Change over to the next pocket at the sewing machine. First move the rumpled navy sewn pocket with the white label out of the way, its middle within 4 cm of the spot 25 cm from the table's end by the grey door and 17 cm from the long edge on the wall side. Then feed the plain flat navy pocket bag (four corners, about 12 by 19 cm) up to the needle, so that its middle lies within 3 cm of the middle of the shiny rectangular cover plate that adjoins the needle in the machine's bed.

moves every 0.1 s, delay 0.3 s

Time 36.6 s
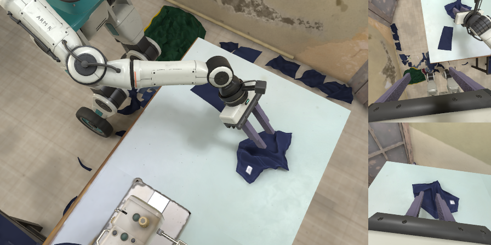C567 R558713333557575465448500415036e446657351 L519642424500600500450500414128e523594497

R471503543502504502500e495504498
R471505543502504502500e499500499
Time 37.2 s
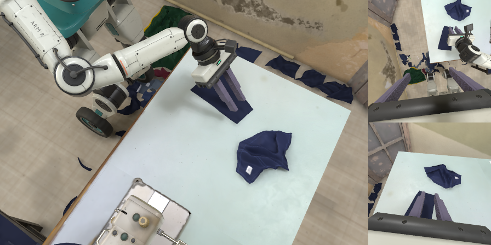C567 R538712359551577463441500419030e439660346 L519642424500600500450500414128e523593497

R492518511e503501503
R496514506e502502503
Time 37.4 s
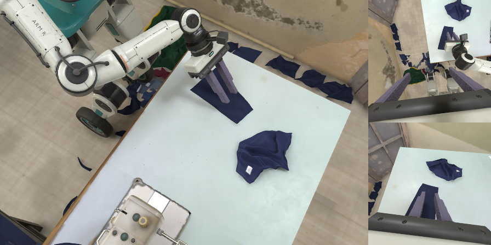C567 R532716367550578461438500421030e440660347 L519642424500600500450500414128e523594497

R498509503e502499501
R499504501e502497500
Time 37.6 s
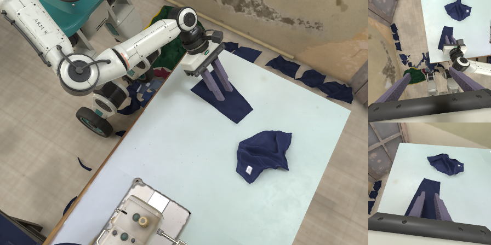C567 R531719369549578461438500422030e440659347 L519642424500600500450500414128e523593497

hold
R500500500500501501500
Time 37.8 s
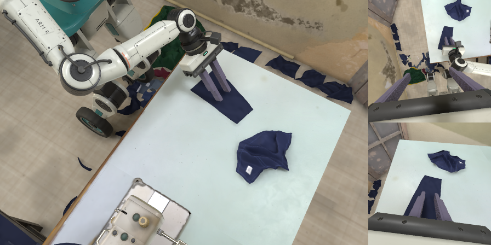C567 R530722370549578461438500422030e440660348 L519642424500600500450500414128e523594497

hold
R500500500500500500500
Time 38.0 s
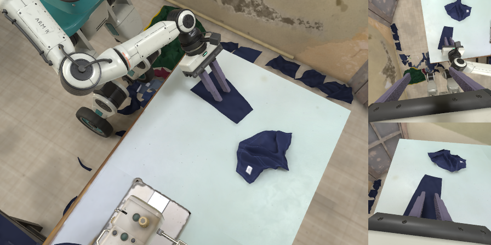C567 R530722370549578461438500422030e441659348 L519642424500600500450500414128e523594497

R500501500
R499505500
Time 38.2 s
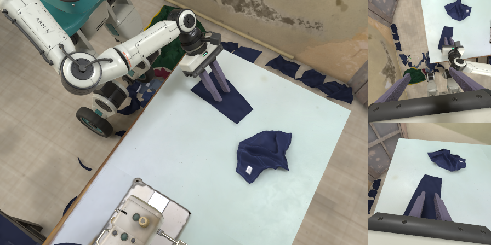C567 R530722370548579461437500422030e441659348 L519642424500600500450500414128e523593497

R499508500
R499507500
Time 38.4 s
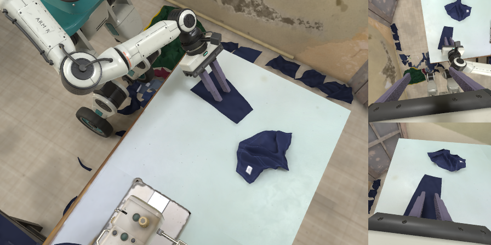C567 R530722370548579461437500422030e441659348 L519642424500600500450500414128e523593497

R500505500501500500470
R500503500
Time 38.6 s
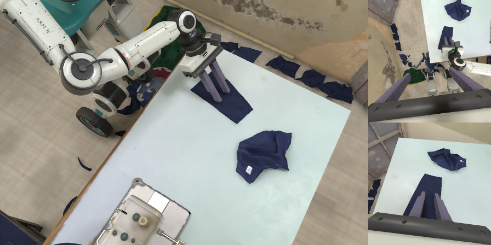C567 R530724370548579461437500422030e441660348 L519642424500600500450500414128e523593497

R500504500
R500504500500500500500
